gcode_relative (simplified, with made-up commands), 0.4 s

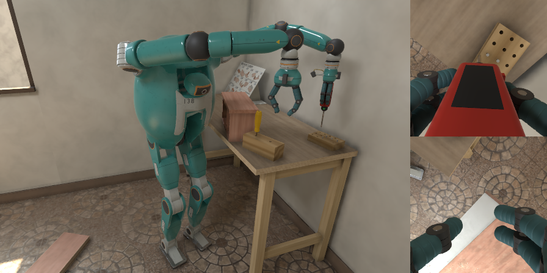R 516 117 1043, 2 1 -100, 93 37 2, 30, tips 0 -24 146, 12 23 147, -12 23 147. L 464 517 1000, 2 2 -100, -36 93 1, 35, tips 0 26 144, 12 -26 146, -12 -26 146. Base. Camera 1029 -639 1325, -72 56 -41, 61 79 1

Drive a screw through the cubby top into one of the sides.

T1 G91 G1 X0.1 Y0.1 Z0.5 A0.0 B0.0 C0.0 S30.7
T2 G91 G1 X5.9 Y26.8 Z-36.7 A-0.5 B1.8 C5.1 S19.7
